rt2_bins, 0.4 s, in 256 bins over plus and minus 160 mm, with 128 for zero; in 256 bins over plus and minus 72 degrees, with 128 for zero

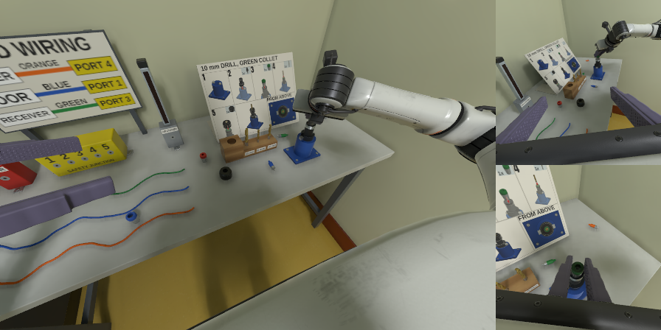R 519 -414 171, 57 -51 -65, -67 -74 0, 24. L 386 135 289, 45 -82 -36, -87 -49 3, 128. Camera 144 -29 469, 62 -25 -74, -37 -93 0

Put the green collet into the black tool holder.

0 128 128 120 128 128 128 172 128 128 128 128 128 128 0
